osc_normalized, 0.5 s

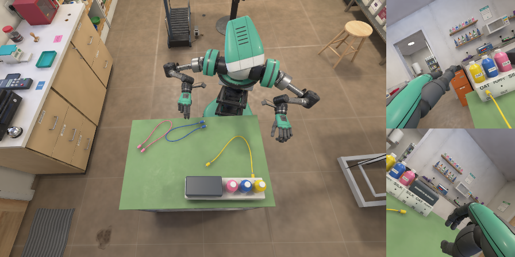R 579 -229 178, 60 11 -79, 77 18 61, 28, tips 15 25 125, 24 68 126, 7 69 125, -10 40 66, -22 39 60. L 584 287 171, 63 -2 -78, -74 -33 -59, 0, tips 64 -96 80, 23 -80 104, 4 -84 111, -13 -79 105, -32 -69 91. Base. Camera 1086 22 1120, -41 -18 -89, -30 95 -6

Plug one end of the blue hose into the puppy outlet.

[-0.090, 0.052, -0.213, -0.077, 0.334, 0.223, 0.40, 0.000, 0.000, 0.000, 0.000, 0.000, 0.000, 0.000, 0.000, 0.000, 0.000, 0.000, 0.000, 0.000, 0.000, 0.000, 0.000, 0.000, 0.000, 0.000, 0.000, 0.000, 1.00, 0.000, 0.000, 0.000, 0.000, 0.000, 0.000, 0.000, 0.000, 0.000, 0.000, 0.000, 0.000, 0.000, 0.000, 0.000, 0.000, 0.000, 0.000]
